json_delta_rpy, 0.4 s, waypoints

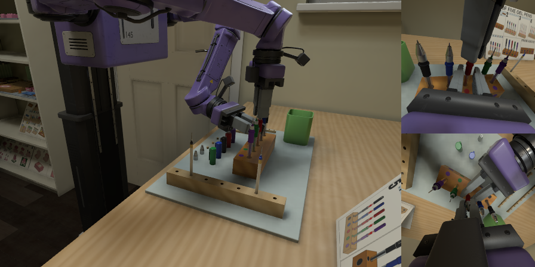R 528 -62 145, 0 0 -100, -61 79 0, 12. L 524 -61 95, 93 -30 -21, -30 -95 0, 23. Base. Camera 630 -701 333, -36 86 -37, 92 39 2

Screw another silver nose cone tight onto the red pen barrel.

{"right": {"position": {"x": 0.1, "y": 0.0, "z": -1.1}, "rotation": {"roll": 0.0, "pitch": 0.0, "yaw": -5.0}, "grip": 0.00}, "left": {"position": {"x": 0.1, "y": 0.1, "z": 0.0}, "grip": 0.00}}
